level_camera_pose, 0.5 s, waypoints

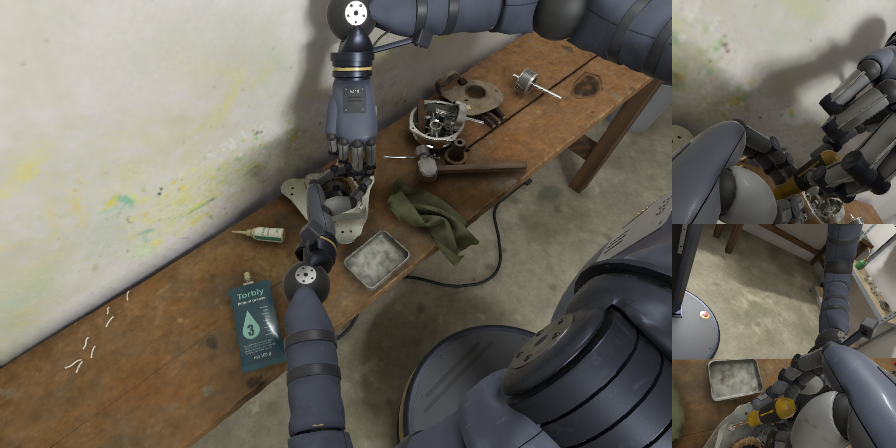R 24 589 492, -1 100 0, 1 0 -100, 34, tips 15 22 124, 24 71 125, 7 71 126, -10 40 66, -21 39 60. L 19 634 490, 77 8 64, 64 0 -77, 14, tips 15 -30 124, 24 -59 125, 6 -60 126, -10 -43 56, -22 -42 51. Base. Camera 783, -3 85 53, 100 3 0
R506647373499600500501500400034t500500500i500500500m500500500r500500500l500500500 L505658373577508564564500423014t500500500i500500500m500500500r500500500l500500500 B500500500

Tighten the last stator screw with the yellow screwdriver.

R506648373499600500500500400024t500505500i500495500m500494499 L505658373577508563564500423000t501488497i499505498m500506497l501501501 B500500501
